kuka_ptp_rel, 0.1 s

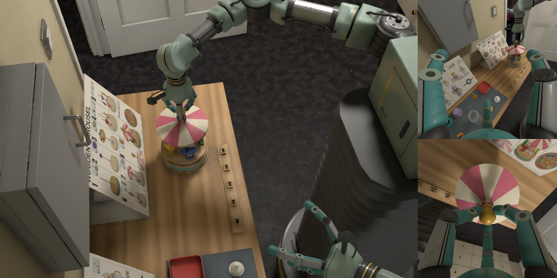R joints 94 36 -110 67 127 -90 150, 608 -300 247, -1 0 -100, -8 -100 1, 24, tips 0 -20 146, 18 10 146, -17 11 146. L joints 10 41 27 138 -118 89 -104, 424 250 451, 67 -70 -25, -61 -71 34, 142, tips 0 82 147, 71 -41 147, -71 -41 147. Torso joints 453. Base. Camera 649 609 1406, -8 -56 -82, -99 17 -2

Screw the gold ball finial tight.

R: PTP_REL {A1 0.11, A2 -0.06, A3 -0.35, A4 -0.02, A5 0.15, A6 0.24, A7 1.75}
R: GRIP(9.4)
